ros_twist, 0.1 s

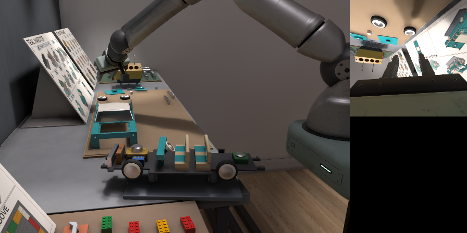R 630 -519 112, 29 -74 -61, 88 46 -14, 44. Base. Camera 581 687 323, -17 -94 -30, -98 17 0

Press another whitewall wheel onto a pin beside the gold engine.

twist: {linear: {x: 0.031, y: -0.117, z: -0.132}, angular: {x: 0.20, y: -0.36, z: -0.26}}
gripper: {position: 0.044}
cmd_vel: {linear: {x: 0.000, y: 0.000}, angular: {z: 0.00}}
